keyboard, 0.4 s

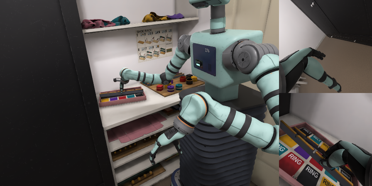R -190 515 1241, -20 98 -4, -17 0 98, 0, tips 13 34 105, 17 47 106, 3 46 106. L 53 428 439, 0 100 0, 97 0 24, 81, tips 13 10 103, 18 -89 104, 3 -90 105. Base. Camera 590, -4 40 92, 100 9 0

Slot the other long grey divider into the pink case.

R> a1 f1 w2
